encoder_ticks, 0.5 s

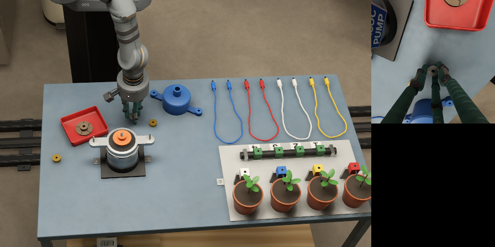R joints 34 -72 52 112 -4 17 -128, 463 127 15, 0 1 -100, -32 -95 -1, 27. Torso joints 820. Camera 1650 99 1634, -58 10 -81, 7 99 7
2434,1229,2643,3325,2004,2247,590,27,820

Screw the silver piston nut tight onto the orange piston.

2432,1232,2609,3337,1998,2272,583,19,820
